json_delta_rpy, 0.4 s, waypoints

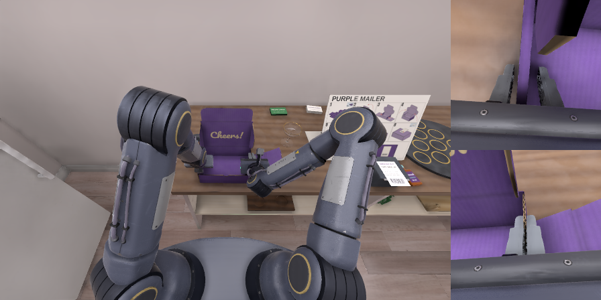R 525 -118 854, 88 0 -47, 0 -100 0, 2. L 492 104 826, 41 -1 -91, -1 -100 0, 30. Base. Head 0 52. Camera 47 -1 1511, 61 0 -79, 0 -100 0

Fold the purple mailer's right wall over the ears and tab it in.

{"right": {"position": {"x": 0.1, "y": -0.3, "z": 1.2}, "rotation": {"roll": -0.5, "pitch": -0.4, "yaw": 0.0}, "grip": 0.22}, "left": {"position": {"x": -1.0, "y": 3.0, "z": 2.6}, "rotation": {"roll": 0.0, "pitch": 1.9, "yaw": 0.0}, "grip": 0.07}, "base": {"forward": -0.1, "left": 0.0, "turn_left": 0.0}, "head": {"pan": -0.1, "tilt": 0.0}}
